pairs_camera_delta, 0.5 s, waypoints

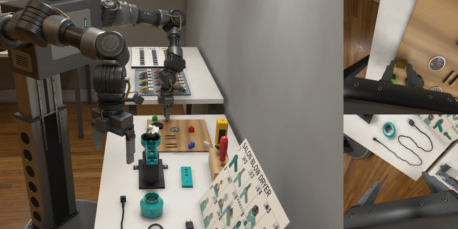R -158 101 1067, -2 91 42, 80 27 -53, 110. L -26 8 1999, -3 90 43, 21 43 -88, 32. Base. Camera 900, 2 -90 -43

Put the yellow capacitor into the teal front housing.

R: position x=+0 y=+0 z=+0 | L: position x=+0 y=+0 z=-1 grip=-7 | base forward=+0 left=+0 turn_left=+0.0
